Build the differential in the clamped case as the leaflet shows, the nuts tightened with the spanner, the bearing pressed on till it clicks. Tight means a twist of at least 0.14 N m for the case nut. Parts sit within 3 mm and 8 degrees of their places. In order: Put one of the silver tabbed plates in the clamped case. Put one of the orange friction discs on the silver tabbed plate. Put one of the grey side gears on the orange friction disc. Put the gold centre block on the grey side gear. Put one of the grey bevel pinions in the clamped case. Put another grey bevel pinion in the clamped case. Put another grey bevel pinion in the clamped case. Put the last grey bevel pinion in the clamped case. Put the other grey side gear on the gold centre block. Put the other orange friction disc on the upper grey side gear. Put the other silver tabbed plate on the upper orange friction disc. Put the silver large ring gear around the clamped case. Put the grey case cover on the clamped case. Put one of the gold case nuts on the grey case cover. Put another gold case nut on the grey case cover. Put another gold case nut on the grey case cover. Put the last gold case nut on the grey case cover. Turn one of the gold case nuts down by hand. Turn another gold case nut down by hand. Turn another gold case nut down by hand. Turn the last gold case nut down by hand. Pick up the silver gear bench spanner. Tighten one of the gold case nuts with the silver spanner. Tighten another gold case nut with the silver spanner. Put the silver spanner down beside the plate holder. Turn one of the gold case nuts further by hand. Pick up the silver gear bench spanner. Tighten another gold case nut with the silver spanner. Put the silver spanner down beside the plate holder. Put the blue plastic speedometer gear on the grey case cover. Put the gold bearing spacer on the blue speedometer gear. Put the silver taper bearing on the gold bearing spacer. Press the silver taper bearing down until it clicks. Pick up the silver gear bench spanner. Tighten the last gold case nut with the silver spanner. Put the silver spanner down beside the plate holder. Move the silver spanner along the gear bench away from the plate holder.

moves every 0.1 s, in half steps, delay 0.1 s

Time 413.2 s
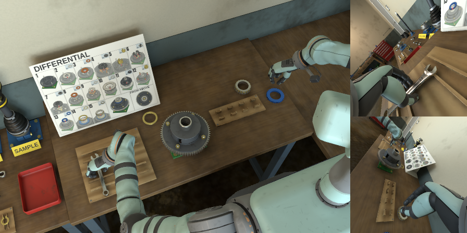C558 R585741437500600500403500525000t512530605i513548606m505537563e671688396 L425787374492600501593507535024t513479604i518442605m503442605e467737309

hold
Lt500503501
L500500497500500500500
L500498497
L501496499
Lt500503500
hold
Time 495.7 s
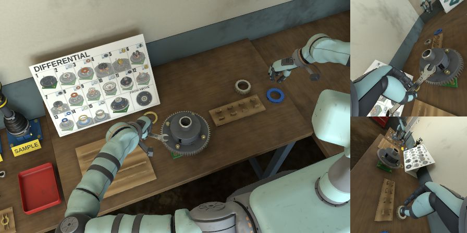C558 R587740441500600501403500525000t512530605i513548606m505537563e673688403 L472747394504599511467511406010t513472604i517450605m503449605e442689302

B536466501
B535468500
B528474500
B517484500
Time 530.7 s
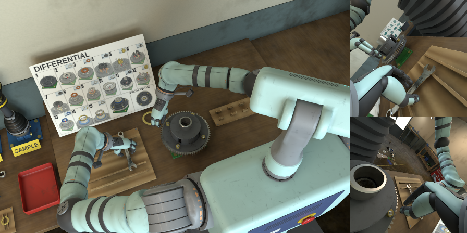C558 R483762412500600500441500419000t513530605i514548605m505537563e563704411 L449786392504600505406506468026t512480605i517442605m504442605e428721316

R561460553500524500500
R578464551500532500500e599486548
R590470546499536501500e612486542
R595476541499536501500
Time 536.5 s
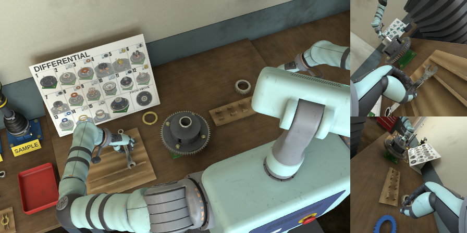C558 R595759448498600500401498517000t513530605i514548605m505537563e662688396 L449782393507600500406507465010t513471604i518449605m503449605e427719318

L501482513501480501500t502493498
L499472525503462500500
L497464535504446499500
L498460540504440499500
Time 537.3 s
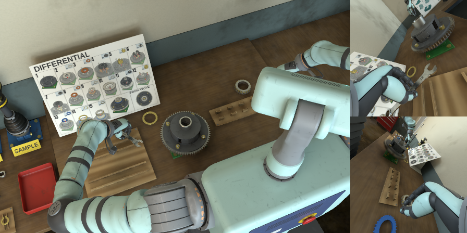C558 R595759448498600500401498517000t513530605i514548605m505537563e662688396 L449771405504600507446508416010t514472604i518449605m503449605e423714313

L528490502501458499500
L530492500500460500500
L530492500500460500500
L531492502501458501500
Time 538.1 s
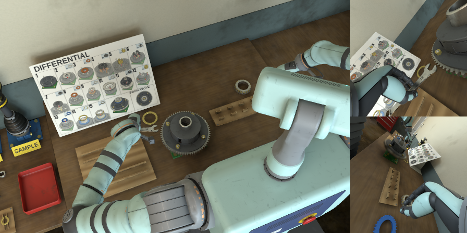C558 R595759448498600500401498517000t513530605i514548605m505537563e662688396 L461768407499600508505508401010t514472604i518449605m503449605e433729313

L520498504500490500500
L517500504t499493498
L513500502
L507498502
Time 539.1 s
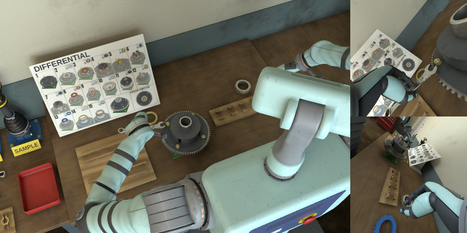C558 R595759448498600500401498517000t513530605i514548605m505537563e662688396 L466769409498600508513508401010t513472604i518449605m503449605e437732316

L507500502
L508498500499502499500
L508498500t501492498
L507498502
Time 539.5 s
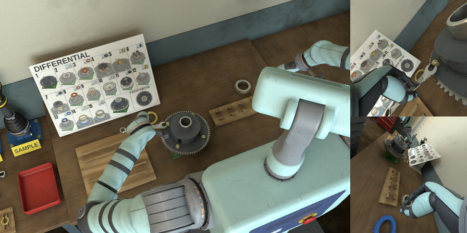C558 R595759449498600500401498517000t513530605i514548605m505537563e662688396 L468769410499600507512508401010t513472604i518449605m503449605e437733317

L507498502
L506496500
hold
hold
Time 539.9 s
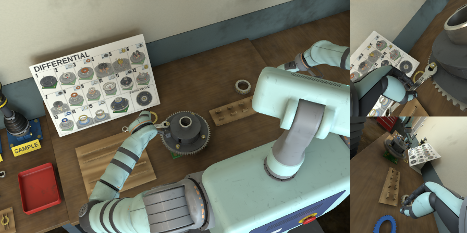C558 R595759448498600500401498517000t513530605i514548605m505537563e662688396 L470769410499600507512508401010t513472604i518449605m503449605e438733318

L500498497
hold
hold
hold
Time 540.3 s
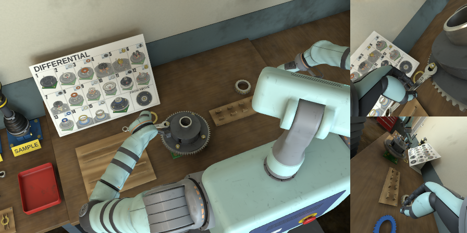C558 R595759448498600500401498517000t513530605i514548605m505537563e662688396 L470769410499600507512508401010t513472604i518449605m503449605e438733318

L501496499
L504496499
L507496499
L507496502500502500500
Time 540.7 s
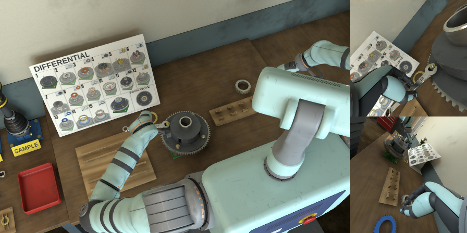C558 R595759448498600500401498517000t513530605i514548605m505537563e662688396 L470769410499600507512507401010t513472604i518449605m503449605e439734318

L504496507500512500500
L501498513500524500500
L498496515501530499500
L499496517501530499500
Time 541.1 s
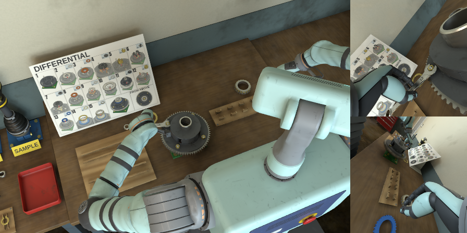C558 R595759448498600500401498517000t513530605i514548605m505537563e662688396 L471770413499600507499507400010t513472604i518450605m503449605e436730321

L502496517500532500500
L502496517500532500500
L502496517501530499500
L503496516501530499500
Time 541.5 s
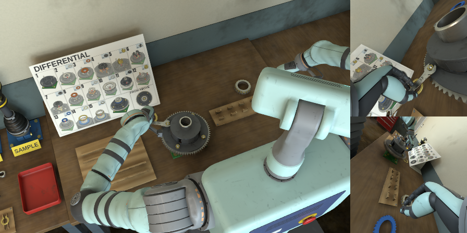C558 R594759448498600500401498517000t513530605i514548605m505537563e662688396 L471770416501600507476507403010t513472604i518450605m503449605e432725325

L505496517500530500500
L506496516500530500500
L508496517500530500500
L509494516501528499500
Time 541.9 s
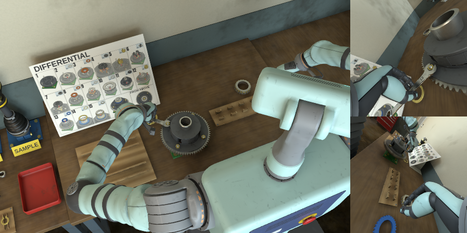C558 R594759448498600500401498517000t513530605i514548605m505537563e662688396 L472770420503600507455507411010t514473605i518450605m503450605e431720331

L507494510501518499500t501491497i499503499m500501500
hold
Lt501490497
hold
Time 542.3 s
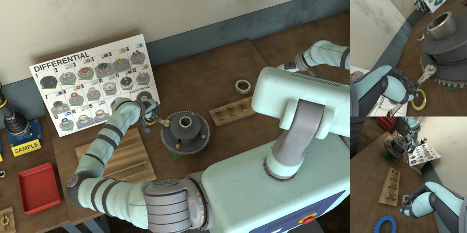C558 R594759448498600500401498517000t513530605i514548605m505537563e662688396 L473769422504600507446508416010t514473605i517450605m503450605e431719333

hold
L500496497500496500500t500490497
L497496494500492500500
L499498493500490500500
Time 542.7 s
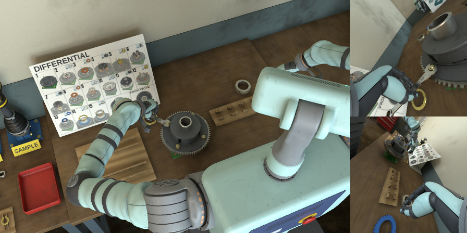C558 R594759448498600500401498517000t513530605i514548605m505537563e662688396 L473769422504600507447508415010t514473604i517450605m503450605e431719332

L499498493500492500500
L497496494500494500500
hold
L500498497500500500500
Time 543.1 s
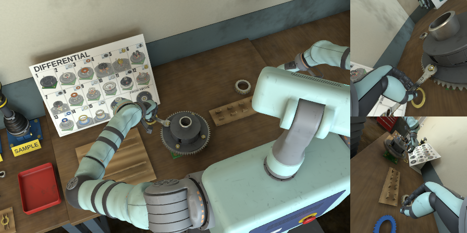C558 R595759448498600500401498517000t513530605i514548605m505537563e662688396 L473769421504600507452508413010t513472604i517449605m503449605e431720331

hold
hold
hold
L496496498
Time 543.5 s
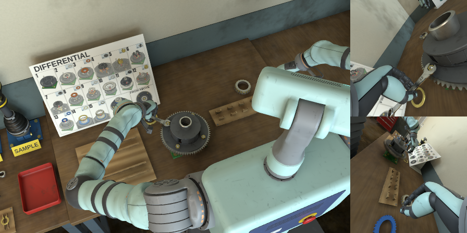C558 R595759449498600500401498517000t513530605i514548605m505537563e662688396 L473769421504600507452508413010t513472604i517449605m503449605e431720331

L493496498
L492496500
L490496501
L486496502
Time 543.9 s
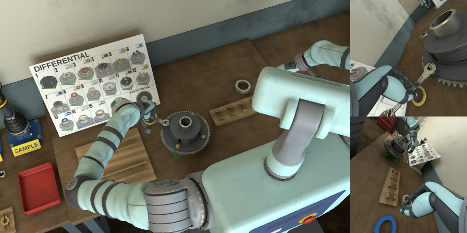C558 R595759448498600500401498517000t513530605i514548605m505537563e662688396 L471769421504600507452508413010t513472604i517449605m503449605e430719331

L483496502500498500500
L483496502
L484494501
hold
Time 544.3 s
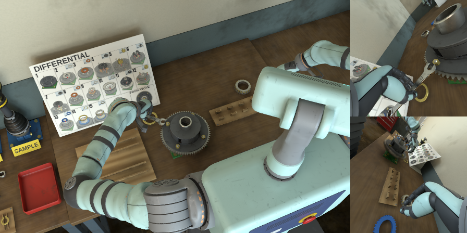C558 R594759448498600500401498517000t513530605i514548605m505537563e662688396 L468769422504600507452508412010t513471604i517449605m503449605e430718331

hold
hold
L492498491501508501500t500492498m500503498
L484498482504516502500
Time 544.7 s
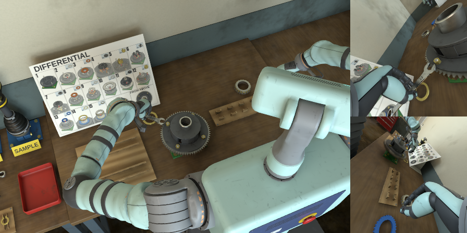C558 R595759448498600500401498517000t513530605i514548605m505537563e662688396 L467769422503600507450508414009t513471604i517449605m503449605e429718330

L476498473506526500500
L469498466507534502500
L467500460508536500500
L467506457506536500500
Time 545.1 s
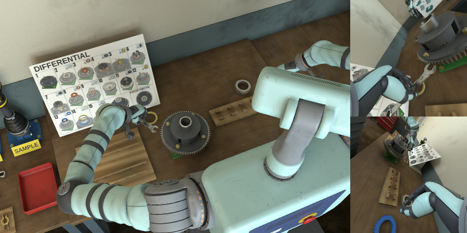C558 R594759448498600500401498517000t513530605i514548605m505537563e662688396 L461769415505599511432511428009t513471604i517449605m503449605e426716325

L469516450504536502500
L471526443504536502500
L474532440503536500500
L478536439500534500500
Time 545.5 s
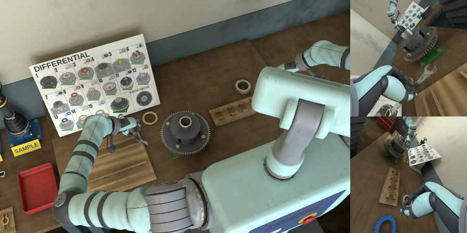C558 R594759448498600500401498517000t513530605i514548605m505537563e662688396 L454775404507599513415513449009t513471604i517449605m503449605e426717318

L480536445500528500500
L483532454499524501500
L489526470499516501500
L495520486500508500500
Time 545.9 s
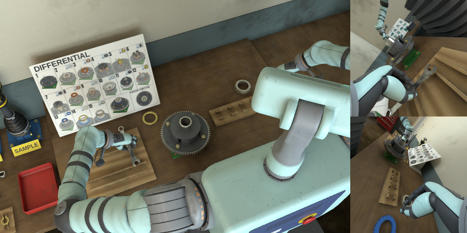C558 R594759448498600500401498517000t513530605i514548605m505537563e662688396 L451783394509599511407513465009t513471604i517449605m503449605e427719315

L499516493
L500514497
hold
hold
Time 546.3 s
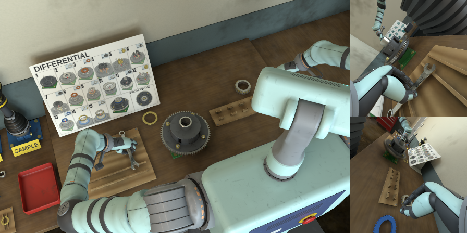C558 R594759448498600500401498517000t513530605i514548605m505537563e662688396 L450786393510599511407513466009t513471604i517449605m503449605e428721315

hold
L500498497t499496499i500502500m500501500
Lt501500500i500501500m500501500
Lt500501500i500499500m500499500
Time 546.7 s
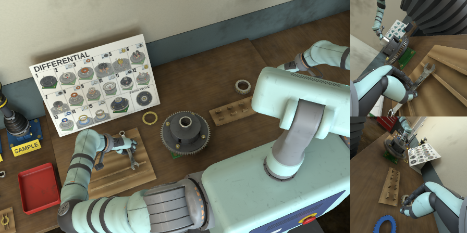C558 R594759448498600500401498517000t513530605i514548605m505537563e662688396 L450786393509599511407513466011t513472605i517448605m503448605e428721315

Lt500502500i500498500m500498500
Lt500502500i500497500m500497500
Lt500503500i500497500m500497500
Lt500506500i500495500m500495500
hold
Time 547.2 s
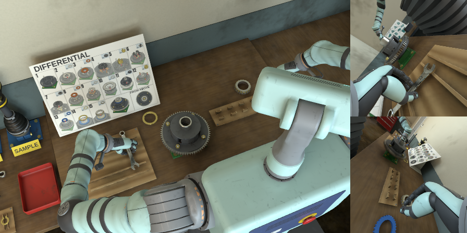C558 R594759448498600500401498517000t513530605i514548605m505537563e662688396 L450786393509599511407513466017t513475605i517445605m503445605e428721315

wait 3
Lt499501500
hold
Li501500500
hold
hold
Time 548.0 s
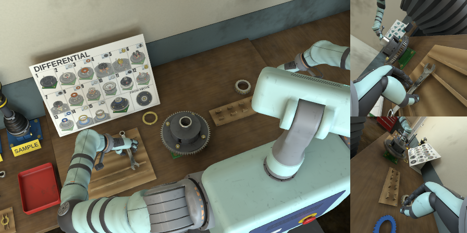C558 R594759448498600500401498517000t513530605i514548605m505537563e662688396 L450786393509599511407513466025t512480605i518442605m503442605e428721315

L500498500497500500500
L500498500493500501500
L501498499493498501500
L500496500493498501500
L500496500491500502500t501500500
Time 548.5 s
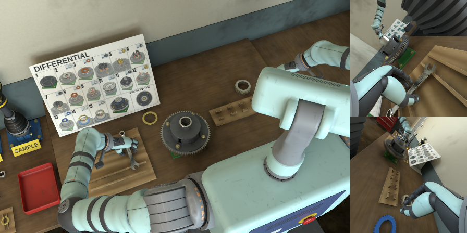C558 R594759448498600500401498517000t513530605i514548605m505537563e662688396 L451786393509599507407511465025t512480605i518442605m503442605e427720317

L501498499491500502500
L501498499494498503500
L500498500496498501500
hold
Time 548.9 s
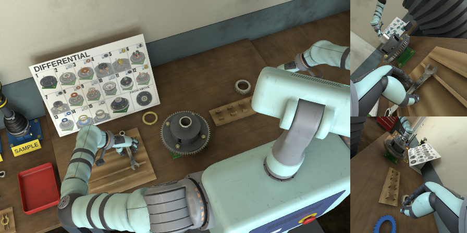C558 R594759448498600500401498517000t513530605i514548605m505537563e662688396 L450786394507600501407507464025t513480605i518442605m503442605e427720319

hold
hold
Lt500494500i500505500m500505500
Lt500490500m500510500
Lt500495500i500506500m500505500
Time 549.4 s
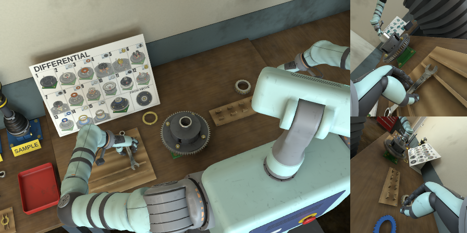C558 R594759448498600500401498517000t513530605i514548605m505537563e662688396 L450786394507600500407507464017t513475605i518445606m503446605e427720319

Lt500495500i500506500m500505500
Lt500498499i500502499m500501499
Lt500494498i499502499m500502499
Lt500492497i499503498m500502498
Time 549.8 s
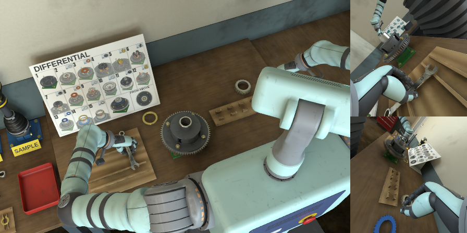C558 R594759448498600500401498517000t513530605i514548605m505537563e662688396 L450786394507600500407507464011t513473604i518449605m503449605e427720319

L501496499m501503499
Li500505498
Li500505499
hold
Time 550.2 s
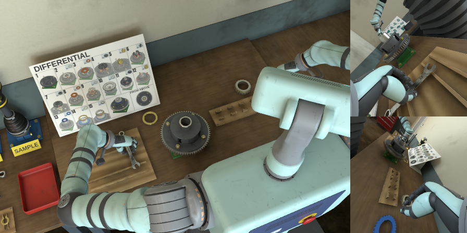C558 R594759448498600500401498517000t513530605i514548605m505537563e662688396 L451786394507600500407507464009t513471604i518449605m504449605e427720319

Li500504499
hold
L499492499
L500486497
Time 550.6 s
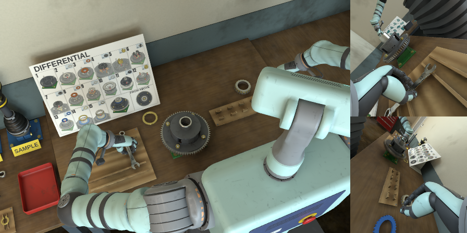C558 R594759448498600500401498517000t513530605i514548605m505537563e662688396 L450786394507600500407507463009t513471604i518449605m504449605e427719319

L501480499
L500478497
L499482499
hold
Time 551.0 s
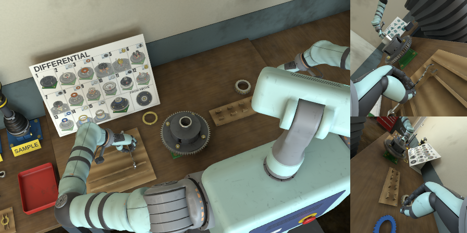C558 R594759448498600500401498517000t513530605i514548605m505537563e662688396 L451782394507600500407507464002t513466602i518452604m504452604e426718319

hold
hold
hold
hold
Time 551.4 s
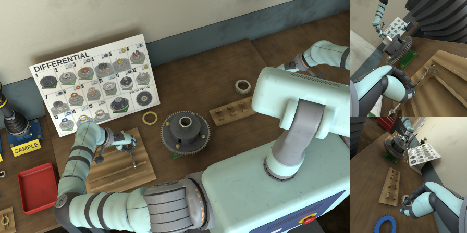C558 R594759448498600500401498517000t513530605i514548605m505537563e662688396 L451782394507600500407507463001t513466602i518452604m504452604e426718319

L497498497503500492500t500500501
L493498495507500481500
L492498494510500475500
L492498494510500472500t500499500m500501500
